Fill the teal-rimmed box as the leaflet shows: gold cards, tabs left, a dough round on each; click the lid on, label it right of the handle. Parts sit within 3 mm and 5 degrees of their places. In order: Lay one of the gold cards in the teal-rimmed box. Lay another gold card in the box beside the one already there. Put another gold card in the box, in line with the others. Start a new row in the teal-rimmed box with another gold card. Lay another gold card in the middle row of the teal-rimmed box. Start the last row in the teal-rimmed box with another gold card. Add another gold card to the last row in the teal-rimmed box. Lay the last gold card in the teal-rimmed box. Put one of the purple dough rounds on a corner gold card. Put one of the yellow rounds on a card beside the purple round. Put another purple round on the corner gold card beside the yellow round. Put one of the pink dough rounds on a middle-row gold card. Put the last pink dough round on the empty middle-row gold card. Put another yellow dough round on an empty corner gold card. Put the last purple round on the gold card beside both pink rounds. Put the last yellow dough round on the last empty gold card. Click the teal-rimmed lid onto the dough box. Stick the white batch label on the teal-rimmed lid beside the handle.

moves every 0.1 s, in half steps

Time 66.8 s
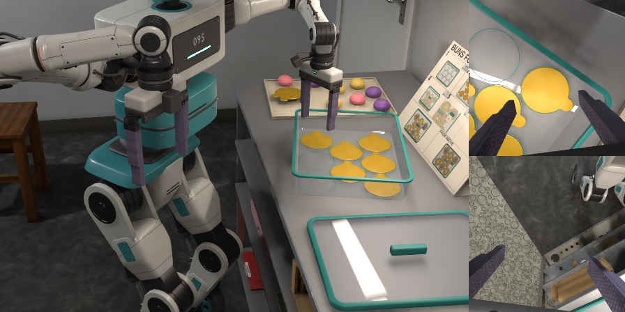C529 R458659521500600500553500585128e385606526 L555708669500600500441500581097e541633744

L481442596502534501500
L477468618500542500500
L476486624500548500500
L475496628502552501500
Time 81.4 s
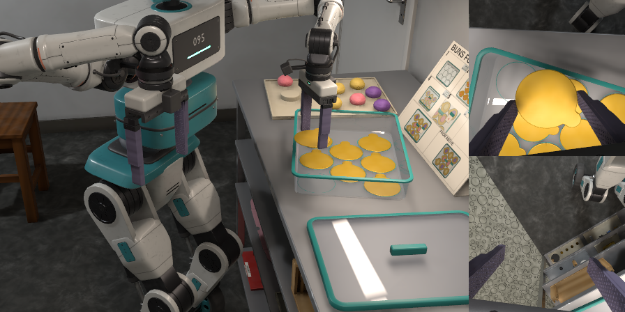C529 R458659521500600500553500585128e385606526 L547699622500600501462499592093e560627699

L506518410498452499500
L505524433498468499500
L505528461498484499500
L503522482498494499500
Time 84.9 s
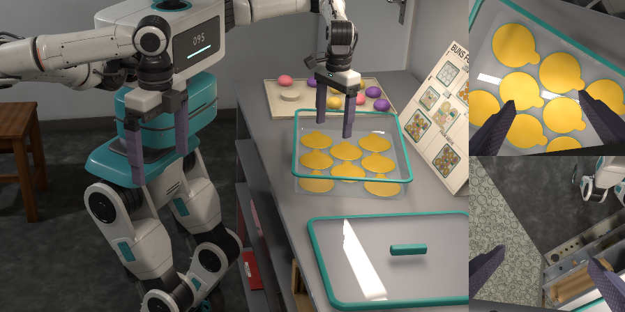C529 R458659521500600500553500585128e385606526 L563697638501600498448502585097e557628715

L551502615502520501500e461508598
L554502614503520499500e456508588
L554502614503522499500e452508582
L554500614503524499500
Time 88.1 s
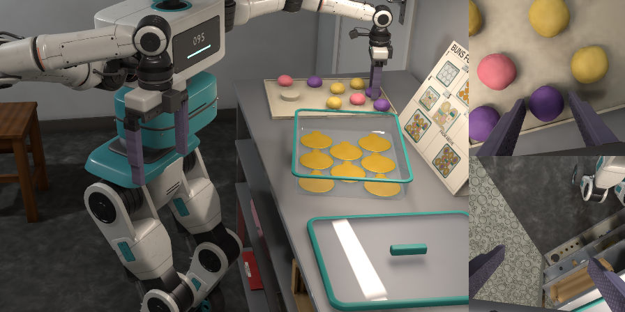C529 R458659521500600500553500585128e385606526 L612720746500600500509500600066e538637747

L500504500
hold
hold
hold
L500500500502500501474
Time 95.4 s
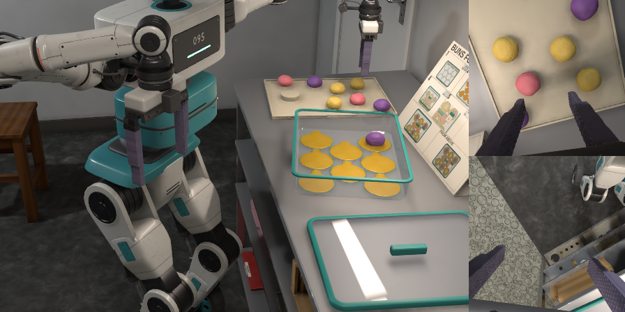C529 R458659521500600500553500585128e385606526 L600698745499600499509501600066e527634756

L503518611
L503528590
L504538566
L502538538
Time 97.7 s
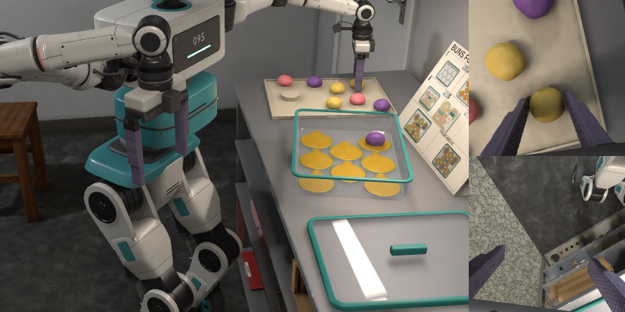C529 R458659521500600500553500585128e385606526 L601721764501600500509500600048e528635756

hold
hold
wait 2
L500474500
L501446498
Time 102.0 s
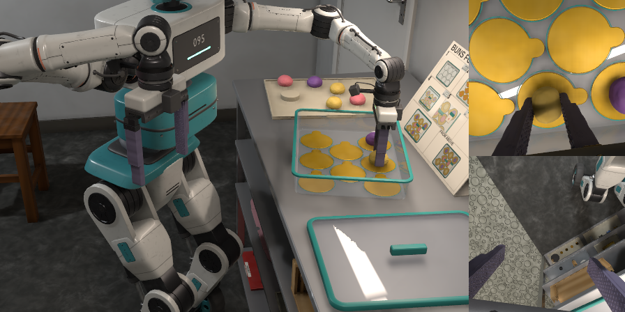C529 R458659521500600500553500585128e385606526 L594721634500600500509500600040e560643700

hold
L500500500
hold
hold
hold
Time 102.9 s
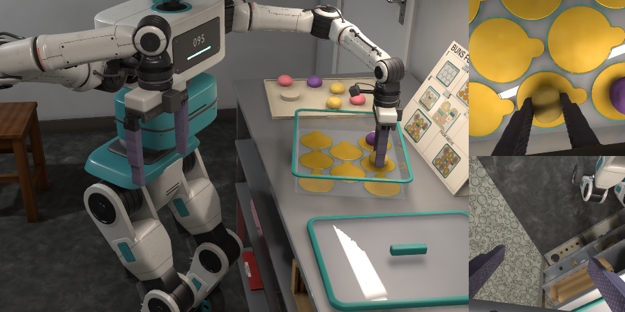C529 R458659521500600500553500585128e385606526 L594721634500600500509500600052e560643700

hold
hold
L500486500
L499464502
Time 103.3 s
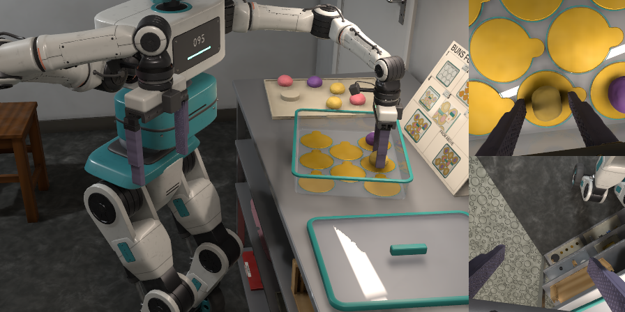C529 R458659521500600500553500585128e385606526 L594719634500600500509500600066e560643700

L498434506e502464512
L497406514500502500500
L492404542500506500500
L483428581500510500500
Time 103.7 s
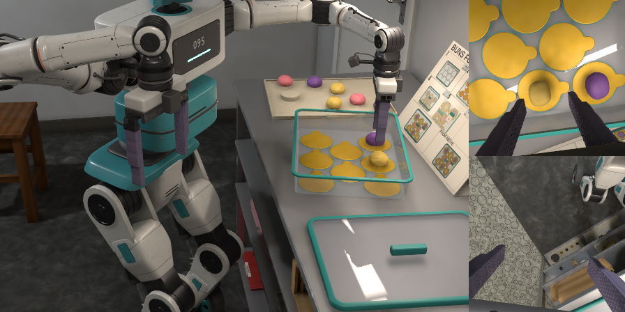C529 R458659521500600500553500585128e385607527 L592700640501600499512501599066e559634706

L476462613501514503500
L475484623501516503500
L474496625502516501500e451500607
L471500626502518501500e439496605
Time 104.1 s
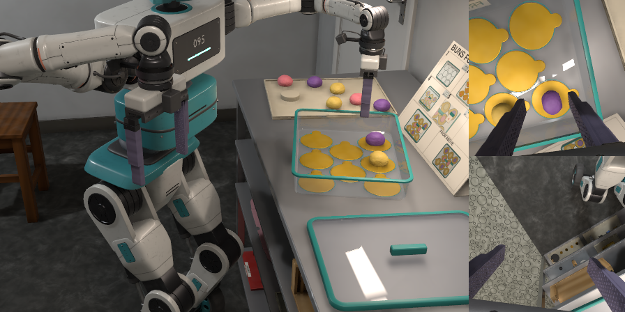C529 R458659521500600500553500585128e385607526 L587696667501600499524500597066e551633730

L470502628501518503500
L473502627501520503500
L473502627502520501500
L471502626502520501500
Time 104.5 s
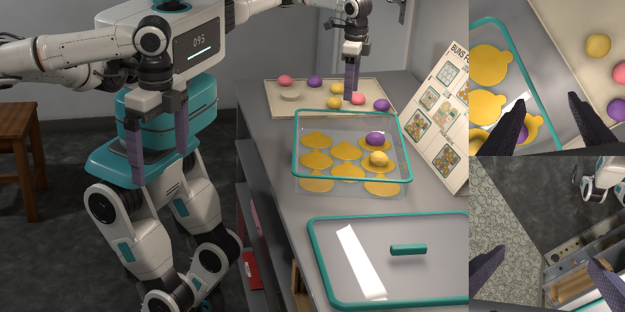C529 R458659521500600500553500585128e385606526 L581697695500600499539500592066e534634751

L472500624502520501500
L474500625502520501500
L474500625502520501500
L474500625502520501500
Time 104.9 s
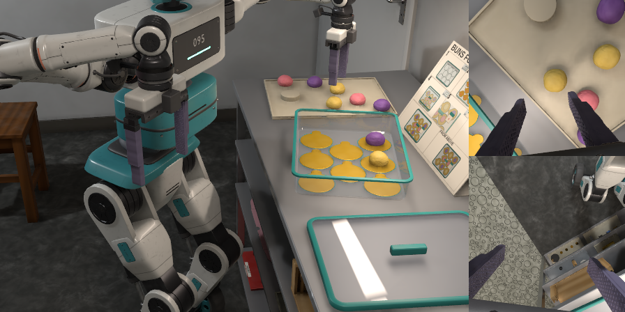C529 R458659521500600500553500585128e385606526 L575697723500600499552500585066e514635763

L474502625502520501500e421508526
L474502625502518501500e425514520
L472506624502516501500
L473512621502514501500
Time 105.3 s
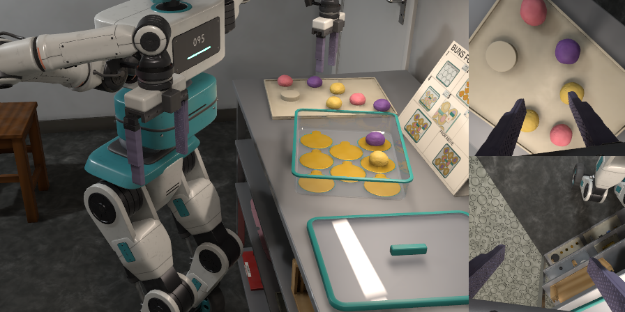C529 R458659521500600500553500585128e385606526 L569698751500600499563501578066e498637768

L477524607502512501500
L482534588502510501500
L489538560
L494536530501502498500
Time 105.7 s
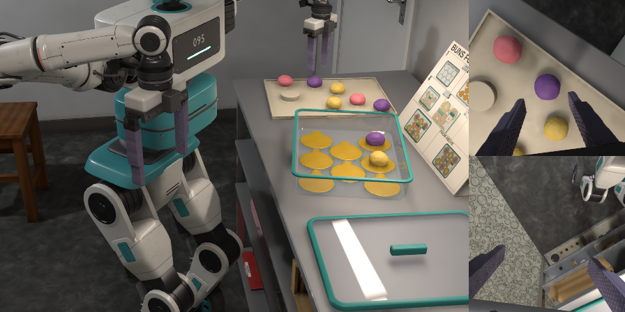C529 R458659521500600500553500585128e385606526 L565705767499600499568501574066e491636769

L497526512
L499512504
L500502500502500501500
hold
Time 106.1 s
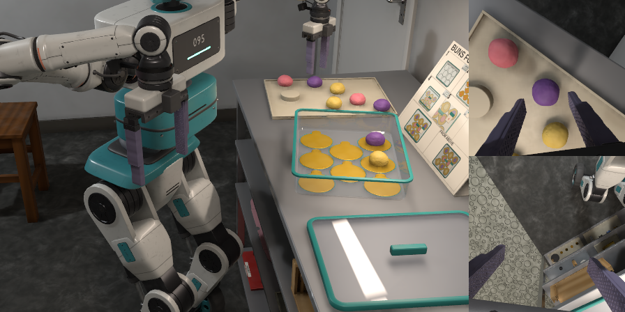C529 R458659521500600500553500585128e385606526 L565707768500600500568500574066e490637769

hold
hold
L498532499e498512499
L496562500
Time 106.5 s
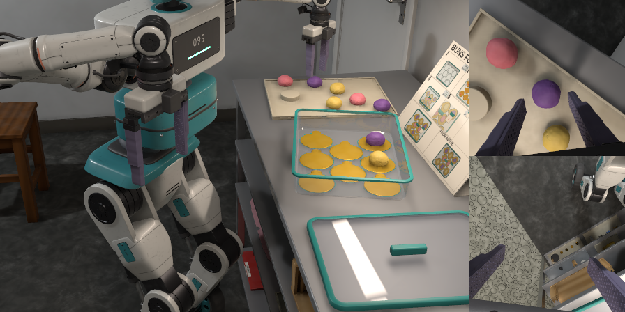C529 R458659521500600500553500585128e385606526 L565712768500600500568500574066e490637769

L497558501
L497538501
L498524499
L498516499
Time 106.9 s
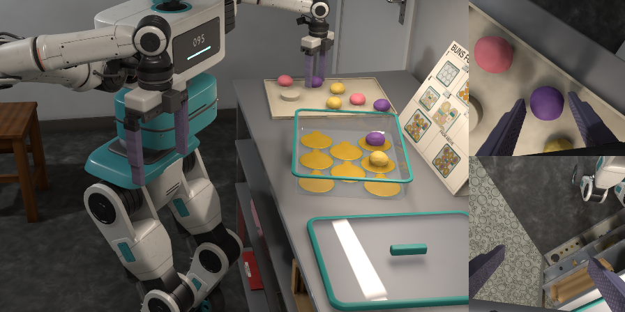C529 R458659521500600500553500585128e385606526 L564720768500600500568500574066e491638769

L500510500
hold
L500502500
hold
hold
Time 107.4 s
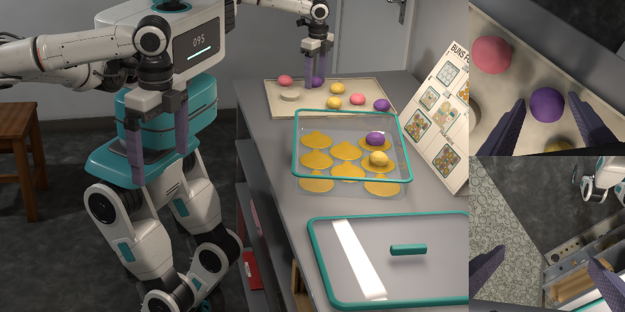C529 R458659521500600500553500585128e385606526 L564721768500600500568500574066e491638769

hold
L500500500501500498474
hold
hold
hold
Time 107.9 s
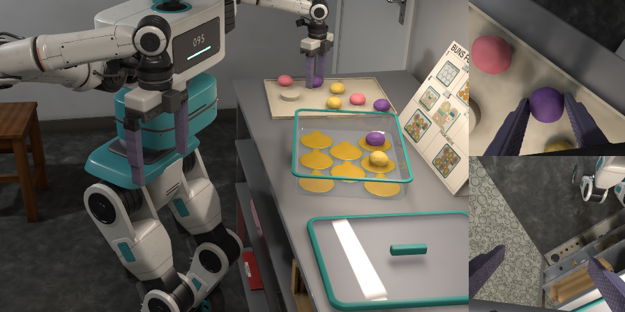C529 R458659521500600500553500585128e385606526 L564721768501600500568499574043e490638769

hold
hold
hold
hold
L500476500
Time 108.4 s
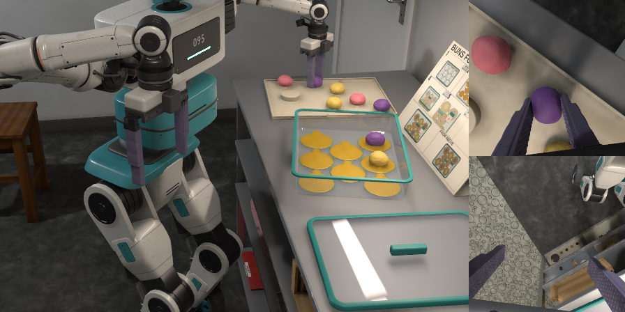C529 R458659521500600500553500585128e385606526 L564721768500600500568500574040e490638769

L500446500
L501416492e491496501
L504400474e502494501
L509414439e518496498
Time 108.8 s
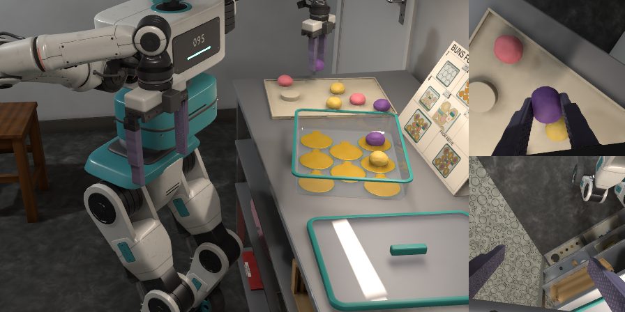C529 R458659521500600500553500585128e385606526 L565702764501600500568499574040e489637769

L515440403
L521466381
L519486376
L520496374
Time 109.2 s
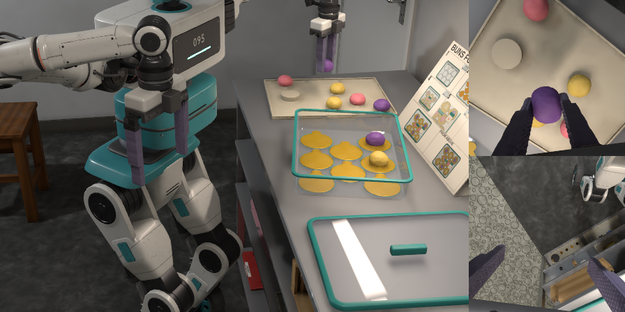C529 R458659521500600500553500585128e385606526 L569696738501600501568499574040e498636768

L521500373
L521500373
L520500374
L520500374
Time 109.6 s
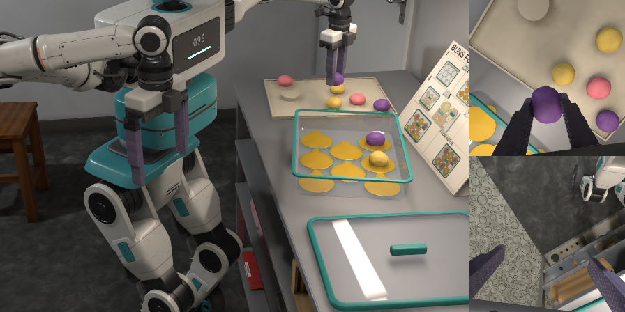C529 R458659521500600500553500585128e385606526 L573696711500600501568499574040e516634762

L522498375
L520498374
L520500374497500501500
Re500500500 L522500375e583494421
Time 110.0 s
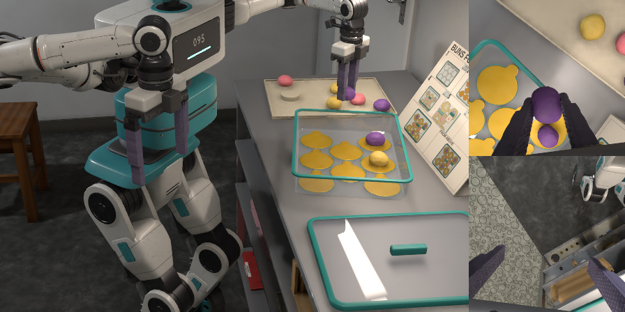C529 R458659521500600500553500585128e385606526 L578696683500600501568500574040e537634749

L522500375e579492411
L520498374e571494403
L520500374e562496398
L520500374e553496394
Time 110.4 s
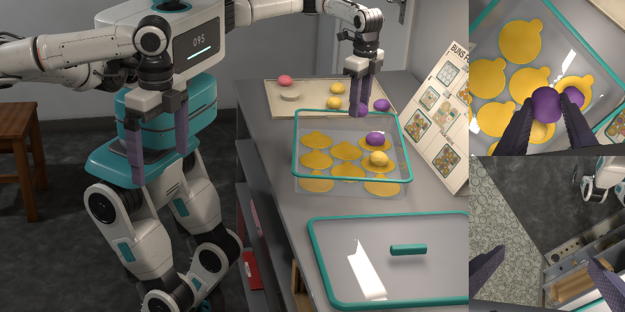C529 R458659521500600500553500585128e385606526 L582696658499600501568500574040e553633727

L520500374e543498392
L522500375e533496384
L522500375e523498382
L521502377e512502382
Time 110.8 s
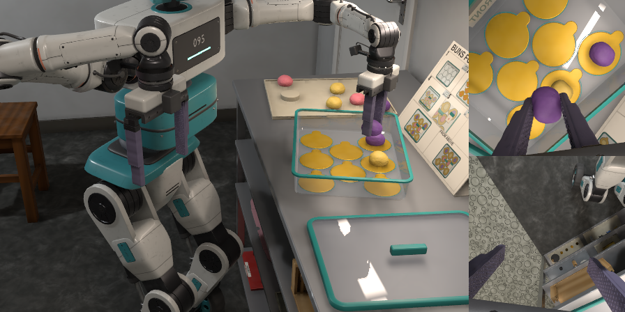C529 R458659521500600500553500585128e385607526 L586696627499600501568500574040e560632701

L521508381e502502382
L518518400e494506396
L515522420e488510416
L512526449e490510444
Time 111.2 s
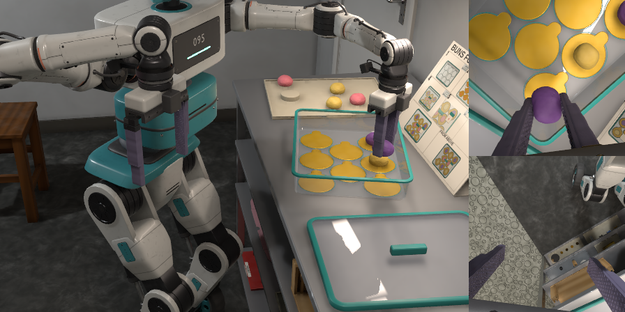C529 R458659521500600500553500585128e385606526 L589700607499600501568500574040e559633676

L509528473
L506516491
L503506499
hold
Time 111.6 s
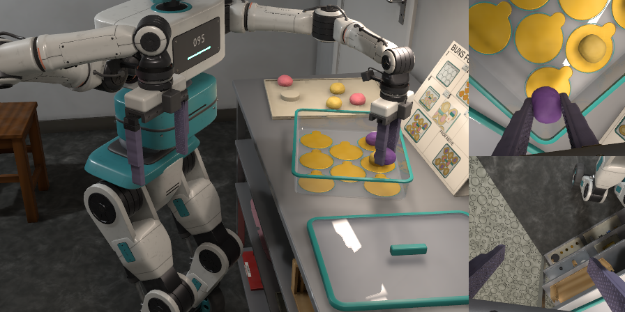C529 R458659521500600500553500585128e385606526 L590703604500600500568500574040e558635672

hold
L502522501
L502544501
L502558501
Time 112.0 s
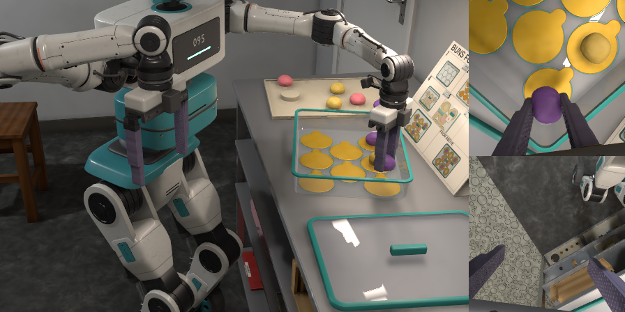C529 R458659521500600500553500585128e385606526 L590709604500600500568500574040e558638672

L502558501
L502550501
L503536499
L502524501
